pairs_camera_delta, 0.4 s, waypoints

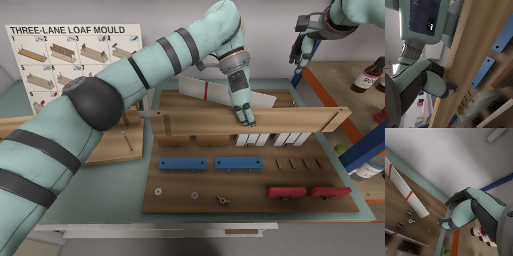R 268 -164 447, 0 65 76, 17 -75 64, 36, tips 13 15 104, 17 64 105, 3 63 105. L 130 -25 414, 45 57 68, 0 -76 64, 13, tips 14 -27 104, 17 -53 105, 4 -53 105. Base. Head 0 40. Camera 467, 0 -65 -76

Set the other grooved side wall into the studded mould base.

R: position x=+0 y=+0 z=+0 grip=+1 thumb thumb_x=+0 thumb_y=+0 thumb_z=+0 index index_x=+0 index_y=+1 index_z=+0 middle middle_x=+0 middle_y=+1 middle_z=+0 | L: position x=+0 y=-3 z=-2 rotation rx=-0.1 ry=+0.0 rz=+0.0 grip=-13 thumb thumb_x=+3 thumb_y=-33 thumb_z=-18 index index_x=+0 index_y=+24 index_z=-11 middle middle_x=+0 middle_y=+12 middle_z=-5 | base forward=+0 left=+0 turn_left=+0.0 | head pan=-0.1 tilt=+0.0
